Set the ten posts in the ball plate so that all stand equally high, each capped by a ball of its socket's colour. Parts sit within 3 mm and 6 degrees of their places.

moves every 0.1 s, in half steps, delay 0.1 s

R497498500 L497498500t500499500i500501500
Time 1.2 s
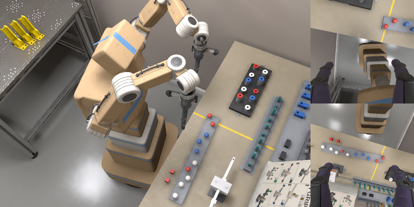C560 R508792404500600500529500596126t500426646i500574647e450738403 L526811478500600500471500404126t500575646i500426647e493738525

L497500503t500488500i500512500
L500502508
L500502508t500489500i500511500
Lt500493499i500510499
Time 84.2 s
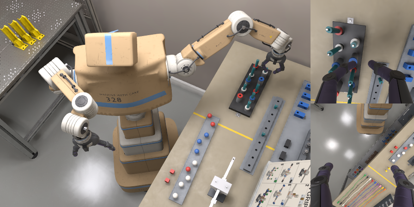C560 R415776357500600500599500512126t500426646i500574647e389720411 L623845482500600500594500465025t500521646i500480646e568751483

L510528403500496500500
L509528401500496500500
L509526407499496499500
L510528411499496499500
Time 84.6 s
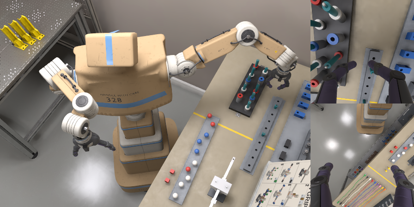C560 R416776357500600500599500512126t500426646i500574647e389720411 L625851463500600501594501467025t500521646i500480646e573755476

L510528422499496499500
L505526441499496499500
L501520463
L499512484
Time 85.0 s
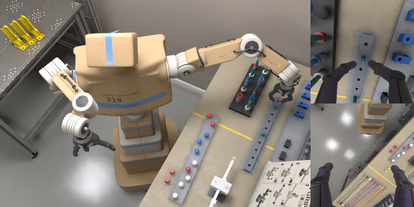C560 R416776357500600500599500512126t500426646i500574647e389720411 L627857448500600501595500470025t500521646i500480646e577763466

L497506497
L497502500
hold
hold
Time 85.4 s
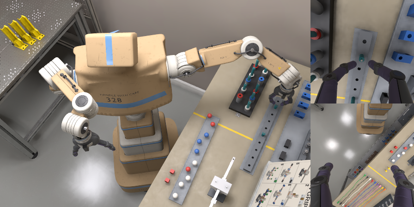C560 R415776357500600500599500512126t500426646i500574647e389720411 L628859446501600500595500470025t500521646i500480646e578765464

hold
L496512504
L496528504
L496534504
L496528504t500496500i500505500
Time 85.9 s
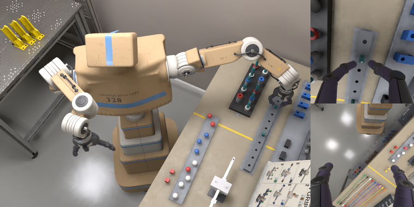C560 R415776357500600500599500512126t500426646i500574647e389720411 L628863446501600500595499470025t500521646i500480646e578767464

L497516503500500500500
L497506503
Lt500496500i500505500
Li500505500
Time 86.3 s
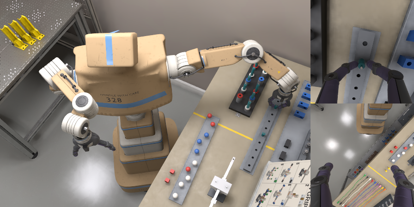C560 R416776357500600500599500512126t500426646i500574647e389720411 L628867446500600500595500470017t500517645i500484646e579771464

Lt500496500i500505500
L494494503t500501501i500501500
L494480503t500493497i500512495
L496464507t500485493i500523488
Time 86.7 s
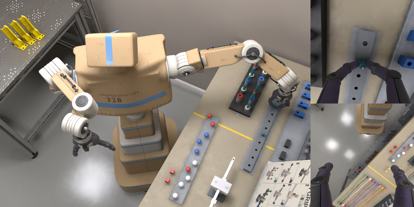C560 R415776357500600500599500512126t500426646i500574647e389720411 L628867446500600500595500470012t500515646i500486647e579771464

L488446528t500479489i500530483
L477438552
L466444578
L460454598t500481491
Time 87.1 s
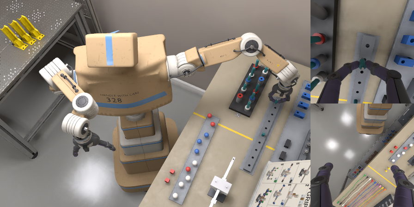C560 R416776357500600500599500512126t500426646i500574647e389720411 L626858451501600500595499470008t500513645i500488646e576762469

L458460605
L459464602
L465472591
L469480578
